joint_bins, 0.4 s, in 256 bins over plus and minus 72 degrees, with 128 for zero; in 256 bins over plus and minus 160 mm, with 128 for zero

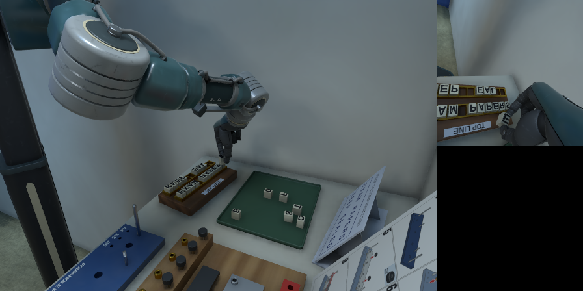R joints -17 65 -6 106 96 -59 -72, 350 -296 99, 0 1 -100, 27 96 0, 6, tips 15 32 124, 15 62 125, 7 45 63, -10 42 56, -22 42 51. Torso joints 832. Base. Camera -39 -849 439, 51 76 -41, 82 -56 -2

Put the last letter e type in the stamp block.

163 109 98 124 115 94 103 0 128 128 128 128 128 128 128 128 128 128 128 128 128 128 128 128 128 128 128
